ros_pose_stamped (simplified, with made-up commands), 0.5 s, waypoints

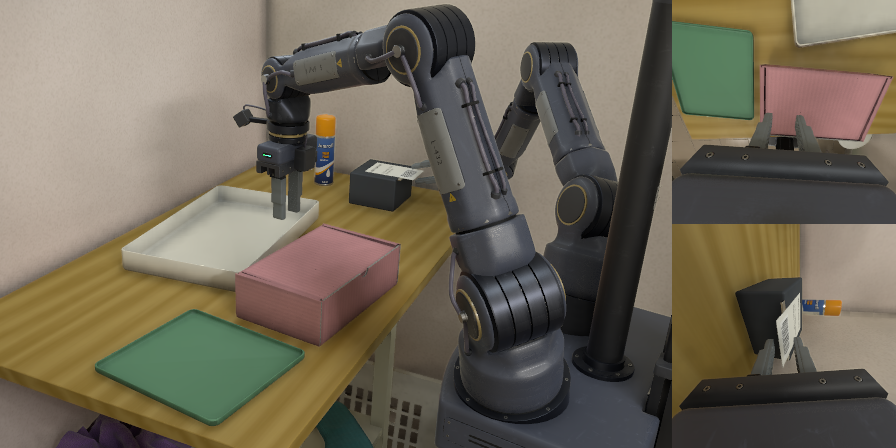R 578 -562 927, 94 -4 -33, 34 5 94, 27. L 505 82 1045, 0 0 -100, 3 -100 0, 33. Base. Camera -207 1039 1504, 50 -78 -38, -83 -55 4
right_pose: {position: {x: 0.5783, y: -0.5616, z: 0.9273}, orientation: {x: 0.569, y: 0.586, z: 0.386, w: 0.429}}
right_gripper: {position: 0.0272}
left_pose: {position: {x: 0.5052, y: 0.0824, z: 1.0447}, orientation: {x: -1.000, y: -0.016, z: 0.000, w: 0.001}}
left_gripper: {position: 0.0328}
base: {forward: 0.0000, left: 0.0000, turn_left: 0.000}

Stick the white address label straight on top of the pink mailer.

right_pose: {position: {x: 0.5776, y: -0.5618, z: 0.9270}, orientation: {x: 0.571, y: 0.585, z: 0.387, w: 0.427}}
right_gripper: {position: 0.0003}
left_pose: {position: {x: 0.5049, y: 0.0827, z: 1.0448}, orientation: {x: -1.000, y: -0.016, z: 0.000, w: 0.001}}
base: {forward: 0.0002, left: -0.0002, turn_left: 0.000}
